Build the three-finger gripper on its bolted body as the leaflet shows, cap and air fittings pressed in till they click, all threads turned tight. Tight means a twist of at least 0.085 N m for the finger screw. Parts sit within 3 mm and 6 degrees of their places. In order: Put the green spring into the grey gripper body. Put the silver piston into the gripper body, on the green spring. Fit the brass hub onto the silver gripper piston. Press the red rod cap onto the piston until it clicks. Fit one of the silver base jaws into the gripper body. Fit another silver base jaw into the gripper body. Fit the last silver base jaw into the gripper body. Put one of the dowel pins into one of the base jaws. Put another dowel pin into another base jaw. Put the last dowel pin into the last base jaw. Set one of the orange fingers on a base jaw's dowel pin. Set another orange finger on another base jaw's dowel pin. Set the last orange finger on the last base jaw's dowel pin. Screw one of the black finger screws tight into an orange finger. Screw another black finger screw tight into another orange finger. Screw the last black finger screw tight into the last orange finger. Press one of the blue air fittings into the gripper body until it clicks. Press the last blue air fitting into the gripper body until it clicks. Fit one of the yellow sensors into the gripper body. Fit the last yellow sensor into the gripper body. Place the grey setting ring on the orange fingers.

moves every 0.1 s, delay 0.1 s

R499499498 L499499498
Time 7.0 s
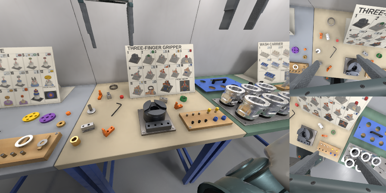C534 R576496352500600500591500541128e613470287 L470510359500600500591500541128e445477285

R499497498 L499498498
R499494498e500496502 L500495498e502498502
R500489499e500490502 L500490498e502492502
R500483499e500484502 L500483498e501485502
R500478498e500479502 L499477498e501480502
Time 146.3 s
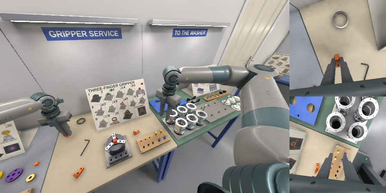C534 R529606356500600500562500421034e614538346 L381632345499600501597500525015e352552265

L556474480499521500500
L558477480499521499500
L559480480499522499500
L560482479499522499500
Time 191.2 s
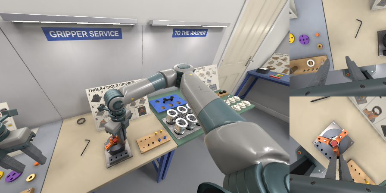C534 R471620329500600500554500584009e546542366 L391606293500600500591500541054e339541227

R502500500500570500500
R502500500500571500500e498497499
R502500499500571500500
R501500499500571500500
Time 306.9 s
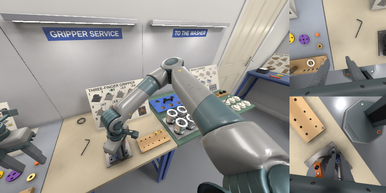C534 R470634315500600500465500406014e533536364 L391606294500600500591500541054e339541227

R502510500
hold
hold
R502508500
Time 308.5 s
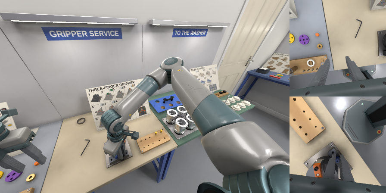C534 R470634315499600500465500406014e532535363 L391606293500600500591500541054e339540227

R502499499500500500509
hold
R502491500
R502479501500500499500
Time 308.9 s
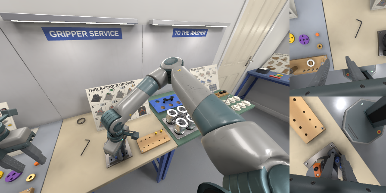C534 R470634315499600500465500406023e533535363 L391606293500600500591500541054e339540227

R508464505
R518454511
R532456520e552471499
R545466527e567480500
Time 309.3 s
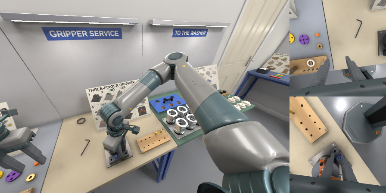C534 R472625317500600500465500406023e537529363 L391606293500600500591500541054e339540227

R553481533e576492500
R557492536e578503498
R558501537e578509495
R558506537e575514491
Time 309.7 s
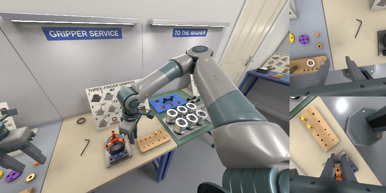C534 R488616327500600500465500406023e561524362 L391606293500600500591500541054e339540227

R557511536e574517488
R556514537e569521485
R556519536e565522482
R554522536e560523480
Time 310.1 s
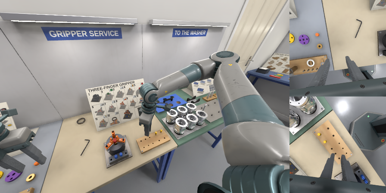C534 R507619340500600500465499406023e587529358 L391606293500600500591500541054e338540227

R550526531e552522480
R541529526
R529528518
R515526509
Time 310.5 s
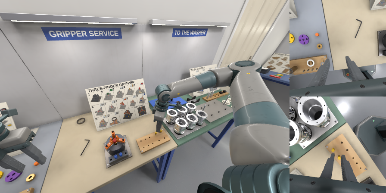C534 R523627351500600500465499406023e605537351 L391606293500600500591500541054e338540227

R506518503
R501510500
hold
hold
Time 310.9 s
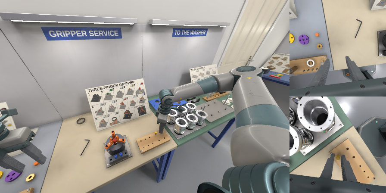C534 R527635354500600500465500406023e608541350 L391606293500600500591500541054e338540227

hold
hold
hold
R499499499
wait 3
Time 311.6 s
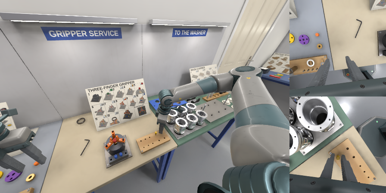C534 R527635354500600500465500406023e608541351 L391606293500600500591500541054e338540227

R500499499500500500478
hold
hold
hold
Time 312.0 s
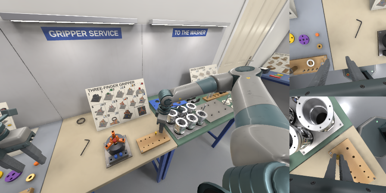C534 R527635353500600500465500406011e608541351 L391606293500600500591500541054e338540227

hold
R500493499
R500484499500499501500
R493473494500496501500
R483464487500491500500e486479505
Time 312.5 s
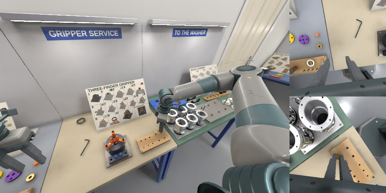C534 R527632353500600500466500406011e608540350 L391606293500600500591500541054e338540227

R468464477500485500500e467473513
R456469470500480499500
R448479465500477499500
R445487463500476500500
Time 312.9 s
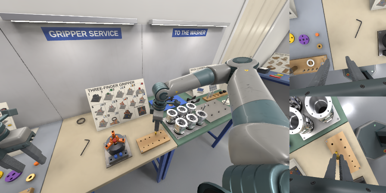C534 R516621346500600500482500402011e600533354 L391606293500600500591500541054e338540227

R445493462499476500500e430488521
R446497461499476501500e428491517
R445500461499476501500e424492513
R444504461500476501500
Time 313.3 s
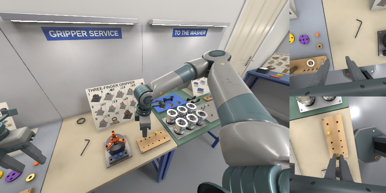C534 R497619334501600500511500401011e576527361 L391606293500600500591500541054e338540227

R445508463500478501500
R450511466500481501500
R461514473499485501500
R475516482499490501500
